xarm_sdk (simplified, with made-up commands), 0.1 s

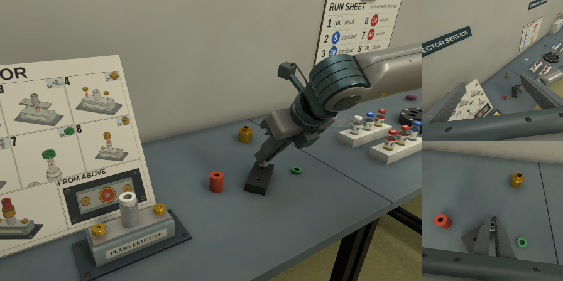R 659 -309 54, 58 -7 -81, -13 -99 0, 11. L 555 38 590, 60 -58 -55, -67 -74 5, 128. Camera 238 143 402, 72 -52 -46, -57 -82 3
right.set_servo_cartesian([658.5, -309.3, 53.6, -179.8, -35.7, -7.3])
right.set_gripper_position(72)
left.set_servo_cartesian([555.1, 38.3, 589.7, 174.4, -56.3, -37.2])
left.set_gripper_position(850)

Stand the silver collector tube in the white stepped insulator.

right.set_servo_cartesian([658.8, -308.8, 76.3, -179.8, -35.7, -7.3])
right.set_gripper_position(2)
left.set_servo_cartesian([555.3, 38.2, 589.6, 174.4, -56.3, -37.2])
